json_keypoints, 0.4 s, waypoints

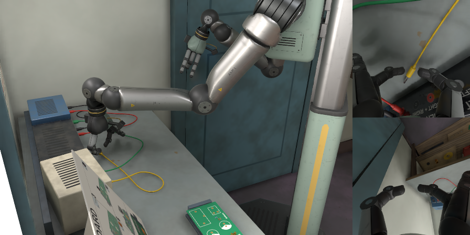R 481 -151 178, 40 8 -91, -32 94 -6, 24, tips 0 -22 129, 23 103 129, 0 20 131, -23 102 129. L 597 377 23, 0 -4 -100, 3 100 -4, 24, tips 0 22 129, 23 -102 130, 0 -20 130, -23 -102 129. Base. Camera -38 1271 691, 33 -83 -45, -93 -37 0
{"right": {"points": [432.1, -160.6, 287.7, 487.7, -171.6, 179.7, 473.4, -129.7, 177.1], "thumb": [0.0, -21.9, 128.7], "index": [23.0, 102.6, 129.2], "middle": [0.0, 20.2, 130.6], "ring": [-23.0, 102.4, 129.2]}, "left": {"points": [596.8, 381.8, 142.8, 597.5, 398.8, 22.0, 596.1, 354.4, 23.9], "thumb": [0.0, 21.9, 128.9], "index": [23.0, -101.5, 130.2], "middle": [0.0, -20.3, 130.3], "ring": [-23.0, -102.3, 129.2]}, "base": [0.0, 0.0, 0.000]}

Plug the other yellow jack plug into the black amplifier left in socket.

{"right": {"points": [432.1, -160.5, 287.8, 487.7, -171.5, 179.7, 473.5, -129.7, 177.2], "thumb": [0.0, -22.1, 128.8], "index": [23.0, 102.6, 129.3], "middle": [0.0, 20.7, 130.5], "ring": [-23.0, 102.1, 129.5]}, "left": {"points": [609.0, 383.2, 127.9, 610.3, 401.0, 7.1, 607.5, 356.3, 8.8], "thumb": [0.0, 21.8, 128.9], "index": [23.0, -102.5, 129.4], "middle": [0.0, -20.9, 130.3], "ring": [-23.0, -102.4, 129.1]}}
